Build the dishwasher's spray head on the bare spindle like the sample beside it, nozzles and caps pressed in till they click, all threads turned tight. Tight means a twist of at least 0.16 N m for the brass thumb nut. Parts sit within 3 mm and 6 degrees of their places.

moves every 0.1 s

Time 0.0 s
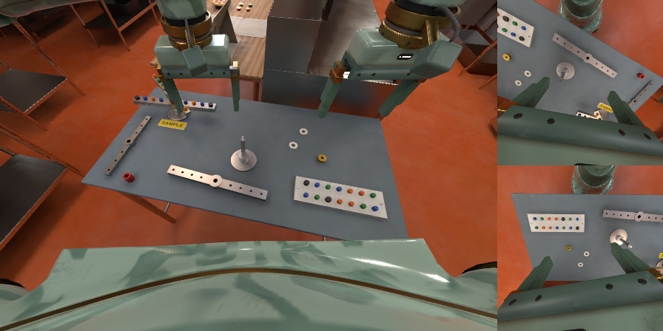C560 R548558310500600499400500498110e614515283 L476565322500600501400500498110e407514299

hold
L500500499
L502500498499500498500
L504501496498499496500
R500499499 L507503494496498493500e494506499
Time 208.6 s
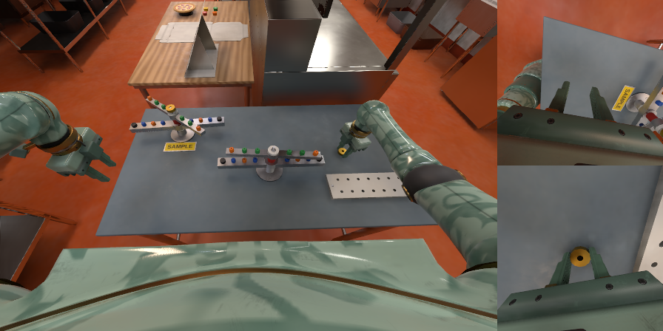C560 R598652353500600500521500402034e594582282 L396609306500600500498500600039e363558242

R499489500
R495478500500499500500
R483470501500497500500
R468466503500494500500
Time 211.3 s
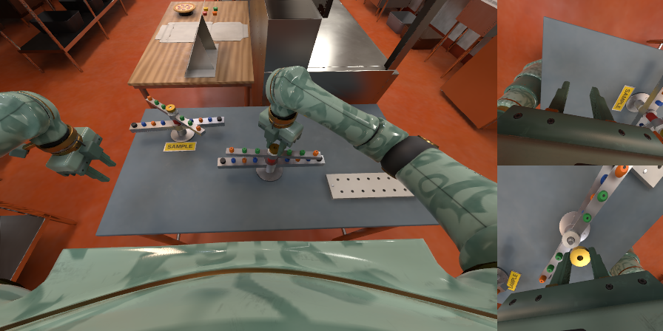C560 R518610326500600500572500431033e581574295 L396609306500600500498500600039e363557242

R501502507
R501503513
R502503514
R502503512
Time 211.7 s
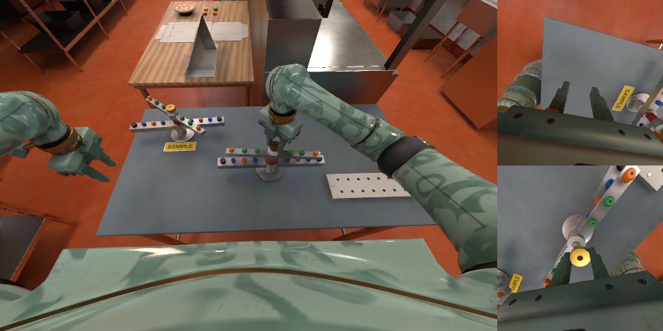C560 R518611330500600499572499431033e579574295 L396609306500600500498500600039e363557242

R501504507
R500505502
R500506500
R500506499
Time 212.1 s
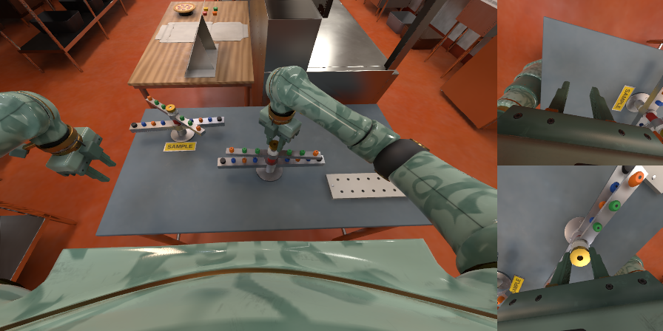C560 R519614332500600500572500431033e578576294 L396609306500600500498500600039e363557242

R500506499
R500506500
hold
hold
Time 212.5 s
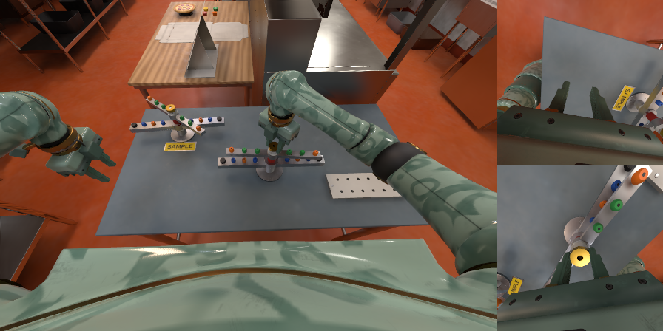C559 R518616332500600500572500431033e578577294 L396609306500600500498500600039e363557242

hold
R500502500500521500500
R500502500500542500500e503497501
R500502500500551500500
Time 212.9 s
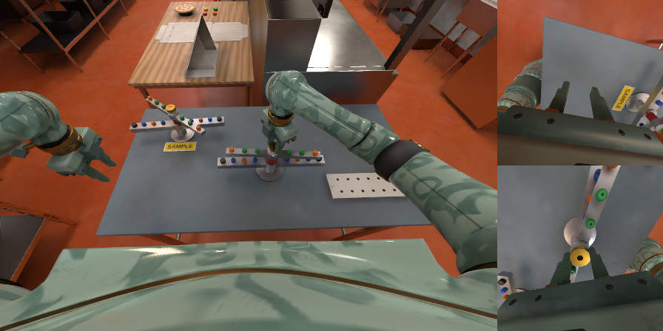C559 R518616332500600500541500409033e578576294 L396609306500600500498500600039e363558242

R500502500500551500500
R500502500500552500500e504494502
R500502500500552500500
R500502500501552500500
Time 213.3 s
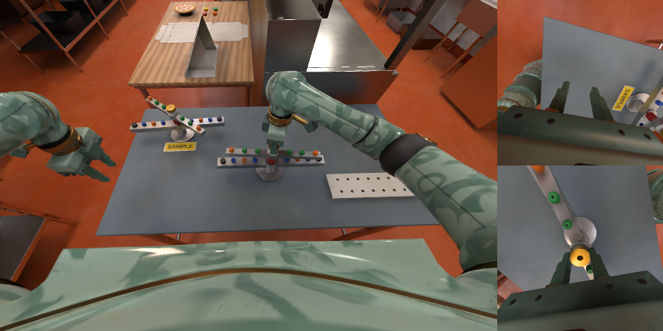C559 R518616332500600500467500406033e580573296 L396609306500600500498500600039e363558242

R500502500501552500500
R500502500500552500500e503495502
R500502500500549500500
R500502500501537500500
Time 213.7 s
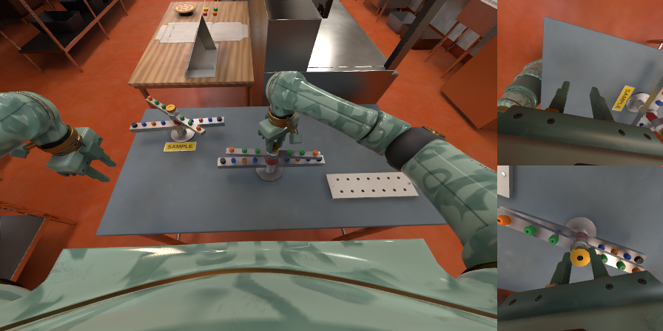C559 R519616332500600500413500451033e582570297 L396609306500600500498500600039e363558242

R500502500500525500500
R500502500500519500500
R500502500500518500500
R500502500500517500500
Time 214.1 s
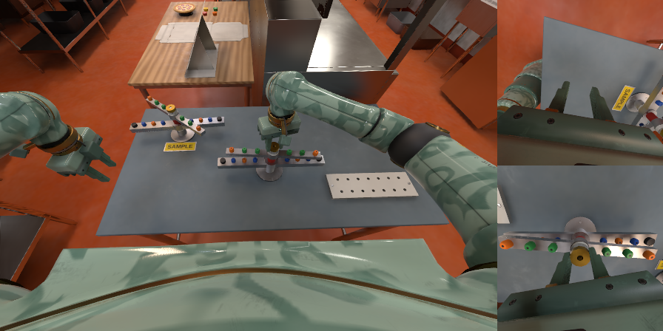C559 R518616332500600500403500477033e582568298 L396609306500600500498500600039e363558242

R500502500500519500500
R500502500500531500500e501500500
R499502500500544500500
R499502500500551500500
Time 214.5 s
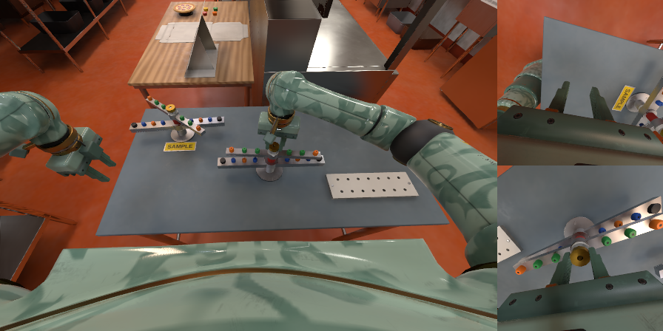C559 R518616332500600500404500528033e583566299 L396609306500600500498500600039e363557242

R499502500501552501500
R499502500501551500500e502495501
R499502500500548500511
R499502500500530501500
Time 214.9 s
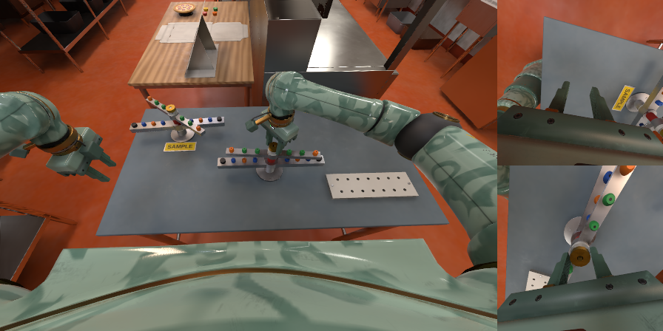C560 R518617332500600499444501583044e583563300 L396609306500600500498500600039e363558242

R500502500501512501500
hold
R500499499500500500500
hold
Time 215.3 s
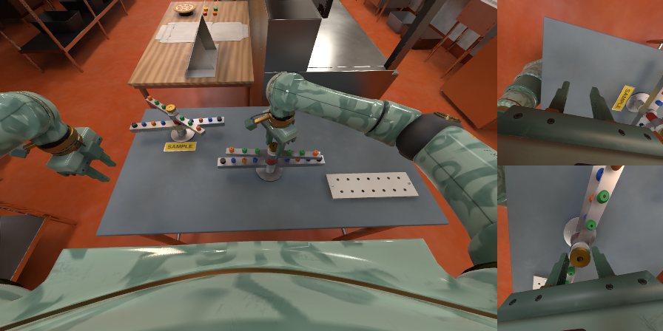C560 R518617332500600500448500586044e584563299 L396609306500600500498500600039e363558242

hold
hold
R501500500500477500500
R501499500500454500500
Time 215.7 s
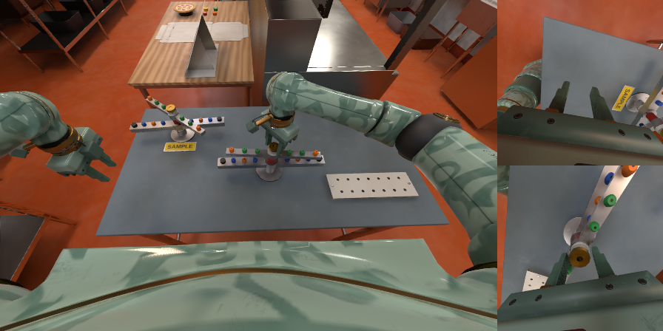C560 R518617332500600500430500571044e584563299 L396609306500600500498500600039e363558242

R500499500500446500500e497510497
R500499499500445500500
R500500499500444499500
R500500500501444499500
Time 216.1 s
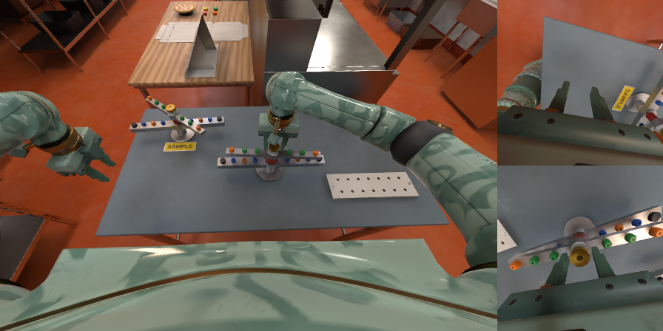C560 R518616332500600500400500498044e583567298 L396609306500600500498500600039e363557242

R500500499500445500500e497511495
R501499499500445500500
R501500500500445500500
R500500500500445499500e496509497
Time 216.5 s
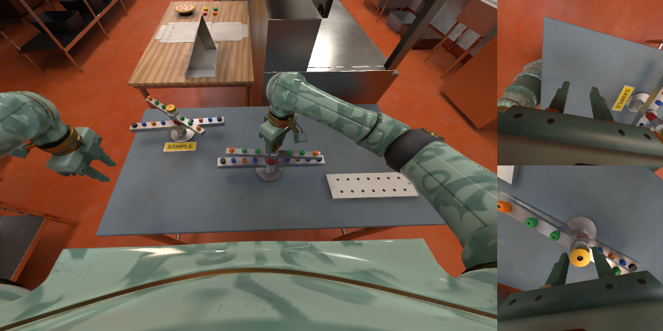C560 R519616332500600500433500425044e582571296 L396609306500600500498500600039e363558242

R500500500500445499500
R500499500500444500500
R500499499500445500500e496509495
R500500499500445500500
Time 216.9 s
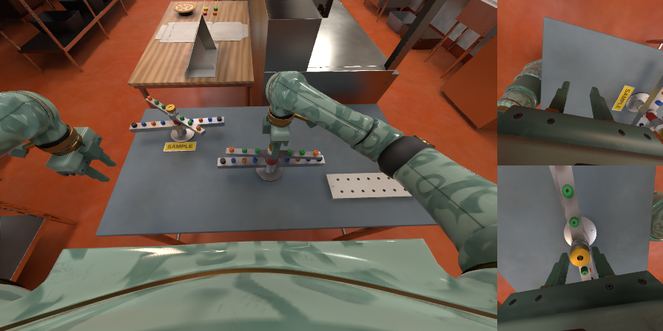C560 R518616332500600500510500401044e580574295 L396609306500600500498500600039e363557242

R500500500500445500500
R500500500500445500500e495509496
R500500500500445500500
R501500499501445500500e494510495
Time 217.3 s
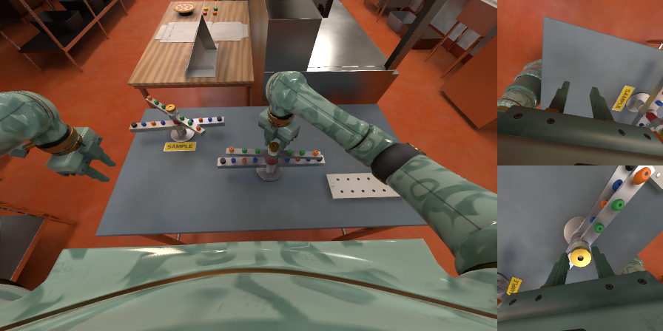C560 R518616332500600499580500439044e578578293 L396609306500600500498500600039e363557242

R501499499501445500500
R500499499500445499500e497503498
R500499500500445499500
R500500500500444500500e500500500
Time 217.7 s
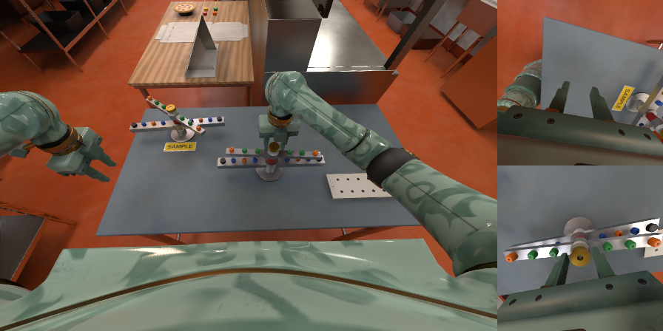C560 R518616332500600500599500517044e576580292 L396609306500600500498500600039e363558242

R500500500500444500500
R500499500500445500500e500501499
R500499499500445500500e501499500
R500499499500445500500
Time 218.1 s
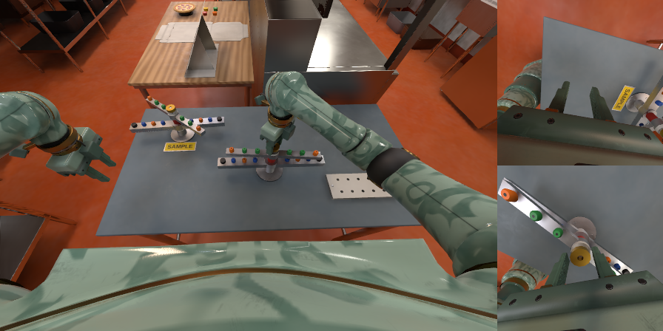C560 R518616332500600500555500584044e576580292 L396609306500600500498500600039e363558242

R500500500500445500500
R500500500500449500500
R500499500500467500500
hold
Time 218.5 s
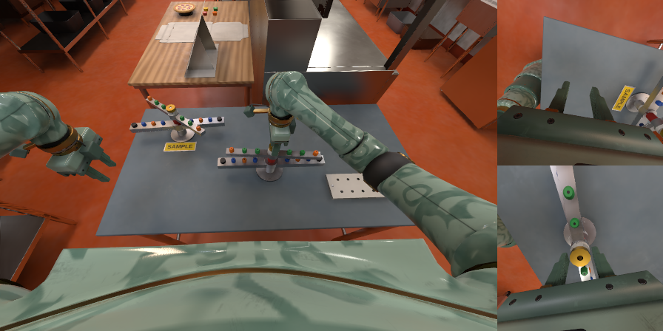C560 R518616332500600500498500600044e575582291 L396609306500600500498500600039e363558242

R501500500500498500500
R501500500500500500460
R500500499500501500460
R500499499500501500462
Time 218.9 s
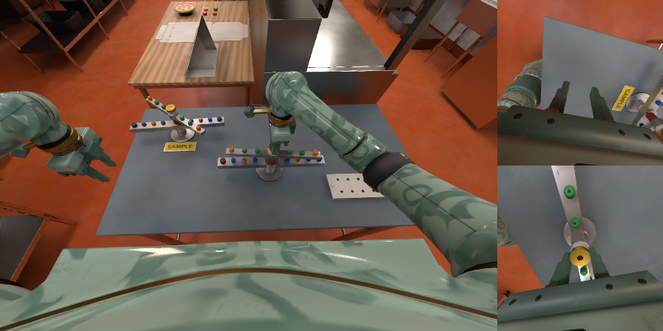C560 R518616332500600500498500600034e575582291 L396609306500600500498500600039e363558242

R500499500500500500500
hold
hold
R500499500500504500500
R500499500500523500500e501498501
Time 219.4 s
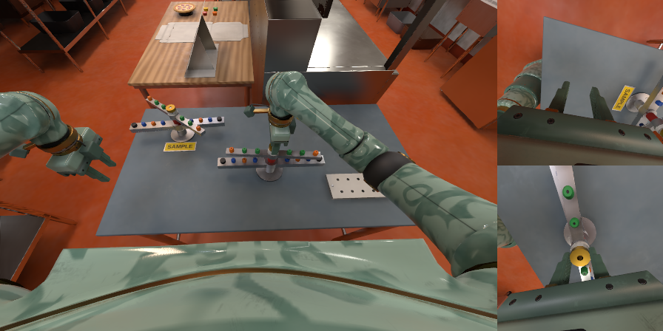C560 R518616332500600500505500600033e575582291 L396609306500600500498500600039e363558242

R500499500500543500500
R500500500500552500500
R500500500500555500500
R500499500501556500500e506492504
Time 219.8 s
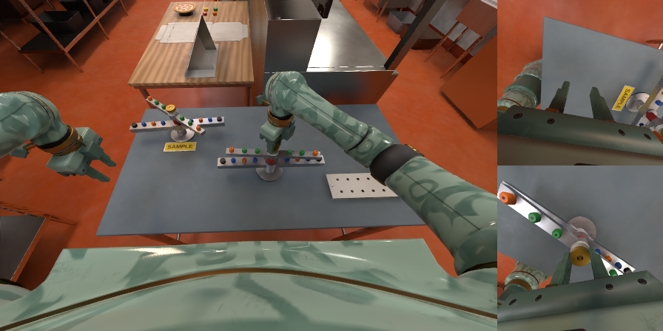C560 R518616332500600500573500568033e577578293 L396609306500600500498500600039e363558242

R500499500501555500500
R500499500500555500500
R500499500501555500500e505492504
R500499500501555500500
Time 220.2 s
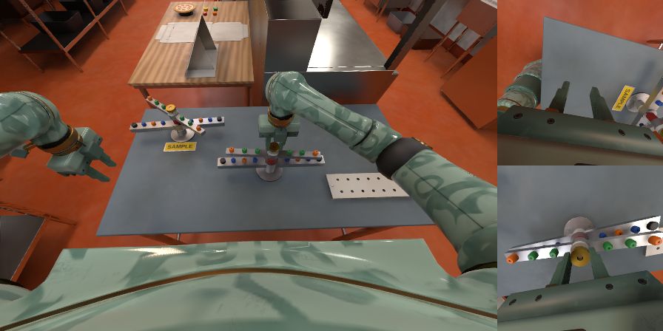C560 R518616332500600500600500493033e579575295 L396609306500600500498500600039e363558242

R500499500500556500500
R500499500501555500500
R500499500501556500500e503493503
R500499500500555500500
